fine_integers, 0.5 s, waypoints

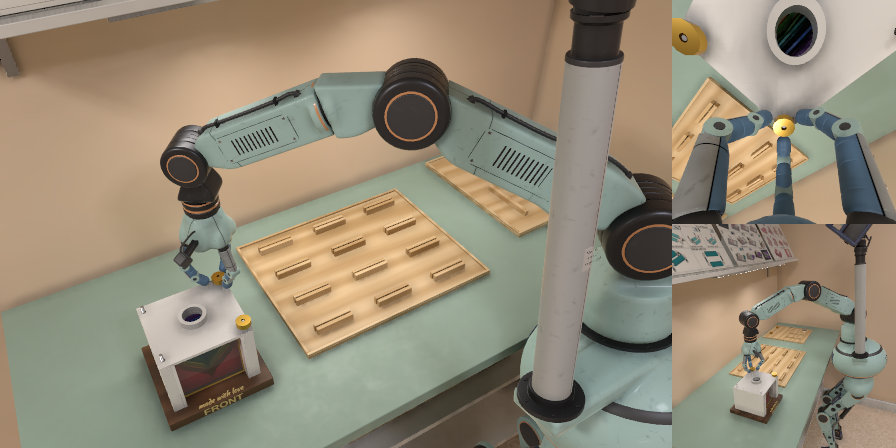R 394 518 159, -1 0 -100, 96 28 -1, 32, tips 0 -24 146, 21 12 147, -21 12 147. Base. Camera -383 685 876, 69 -37 -62, -49 -87 -4
39409,51847,15905,-18813,-25133,116,3194,0,-2392,14622,2116,1189,14683,-2070,1160,14652,0,0,0

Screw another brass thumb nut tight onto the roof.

39411,51856,15893,-1333,-31463,179,3196,0,-2401,14621,2107,1174,14687,-2079,1168,14647,1,-1,0
